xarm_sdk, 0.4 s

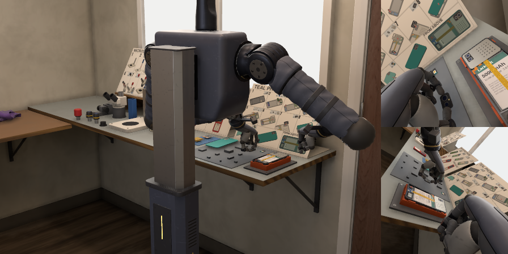R 437 -156 922, 13 30 -95, 39 86 33, 0, tips 21 44 80, 17 48 124, 6 43 74, -10 40 66, -22 39 60. L 465 107 862, 2 0 -100, -100 4 -2, 14, tips 18 -26 106, 18 -67 108, 6 -44 67, -10 -41 59, -22 -41 54. Base. Camera -1155 -1012 1479, 72 65 -25, 67 -75 -1
right.set_servo_cartesian([436.8, -156.3, 921.6, 161.0, -0.1, 155.9])
right.set_gripper_position(0)
right.move_thumb(21.2, 44.3, 80.1)
right.move_index(17.3, 47.8, 124.1)
right.move_middle(5.9, 43.4, 74.2)
right.move_ring(-10.0, 40.0, 66.4)
right.move_little(-22.3, 39.2, 59.6)
left.set_servo_cartesian([464.9, 106.6, 861.9, -178.8, 0.1, -92.5])
left.set_gripper_position(124)
left.move_thumb(17.7, -26.3, 106.4)
left.move_index(17.7, -66.8, 108.3)
left.move_middle(6.4, -43.7, 66.8)
left.move_ring(-10.4, -41.4, 58.8)
left.move_little(-21.8, -41.0, 53.6)
base.move(0.0, 0.0, 0.0)

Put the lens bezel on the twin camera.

right.set_servo_cartesian([436.4, -156.0, 921.7, 161.0, -0.1, 155.9])
right.move_thumb(21.2, 44.4, 80.1)
right.move_index(16.9, 48.4, 124.6)
right.move_middle(5.9, 43.4, 74.1)
right.move_ring(-9.8, 39.7, 66.0)
right.move_little(-22.3, 39.2, 59.5)
left.set_servo_cartesian([521.8, 24.4, 862.0, -178.4, 0.2, -93.8])
left.set_gripper_position(0)
left.move_thumb(17.4, -28.0, 105.2)
left.move_index(18.2, -62.7, 106.8)
left.move_middle(6.4, -43.7, 66.7)
left.move_ring(-10.6, -41.7, 58.4)
left.move_little(-21.0, -40.1, 54.4)
